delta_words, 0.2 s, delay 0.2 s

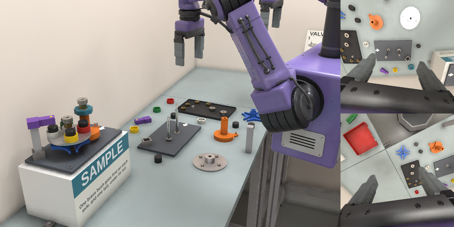R 373 282 1434, 0 100 0, -61 0 -79, 94. L 58 329 1180, 0 100 0, -61 0 -79, 94. Base. Camera 653, -1 41 91, 100 1 0

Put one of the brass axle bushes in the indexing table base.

R right 1 near 1 tipaway 0 L up 1 near 2 tipaway 0 B541499468
